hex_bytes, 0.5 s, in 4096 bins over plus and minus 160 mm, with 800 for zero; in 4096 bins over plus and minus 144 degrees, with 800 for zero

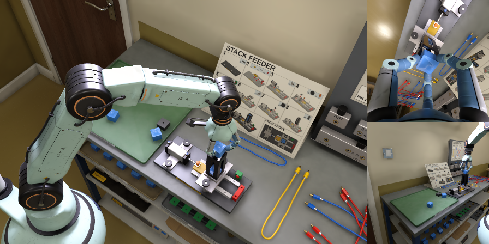R 106 978 640, 1 100 1, 59 -1 80, 40, tips 0 -26 146, 24 15 147, -25 14 146. Base. Camera 2104, 0 80 60, 100 1 0

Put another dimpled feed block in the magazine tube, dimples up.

8197DC8437927AA7EAD36800800800800800800800800800800800800
